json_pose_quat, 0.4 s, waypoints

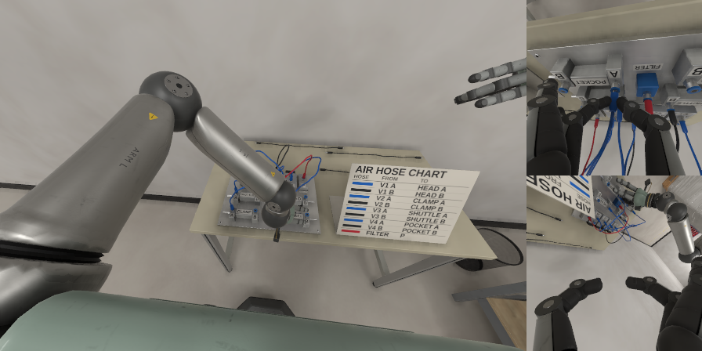R 560 -391 1365, 20 76 -62, -72 54 44, 30, tips 0 -25 129, 23 103 129, 0 23 130, -23 102 129. L 482 -38 942, 52 -14 -84, 20 98 -4, 5, tips 0 12 144, 23 -85 142, 0 -11 146, -23 -84 143. Base. Head 6 49. Camera 132 5 1555, 65 7 -76, 10 -99 0
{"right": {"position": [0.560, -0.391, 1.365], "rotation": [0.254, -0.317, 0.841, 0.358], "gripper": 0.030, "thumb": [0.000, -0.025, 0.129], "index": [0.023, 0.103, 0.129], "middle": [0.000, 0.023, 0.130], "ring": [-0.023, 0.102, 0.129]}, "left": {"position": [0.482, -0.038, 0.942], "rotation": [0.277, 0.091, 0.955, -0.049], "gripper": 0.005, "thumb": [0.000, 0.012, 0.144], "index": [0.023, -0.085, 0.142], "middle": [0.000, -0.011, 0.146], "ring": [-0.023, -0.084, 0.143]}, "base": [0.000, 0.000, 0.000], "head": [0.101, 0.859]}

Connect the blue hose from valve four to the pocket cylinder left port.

{"right": {"position": [0.561, -0.391, 1.364], "index": [0.023, 0.102, 0.129], "ring": [-0.023, 0.102, 0.130]}, "left": {"position": [0.482, -0.037, 0.932], "rotation": [0.273, 0.091, 0.956, -0.048], "gripper": 0.000, "thumb": [0.000, -0.012, 0.131], "middle": [0.000, 0.027, 0.120], "ring": [-0.023, -0.089, 0.140]}, "head": [0.102, 0.856]}
